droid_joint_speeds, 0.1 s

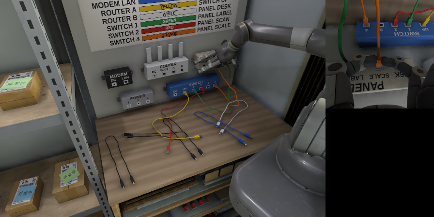R joints 79 82 85 83 -102 61 -87, 722 -394 215, 56 -3 -83, 21 97 12, 7, tips 0 -18 158, 30 126 156, 0 13 158, -30 126 155. Torso joints 883. Base. Camera 2 438 711, 68 -44 -59, -56 -82 -4

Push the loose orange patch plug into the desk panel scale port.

[-0.03, 0.01, 0.00, -0.06, 0.03, 0.00, -0.04, 1.00, 0.000, 0.000, 0.000, 0.000, 0.000, 0.000, 0.000, 0.000, 0.000, 0.000, 0.000, 0.000, 0.000, 0.000, 0.000, 0.00]
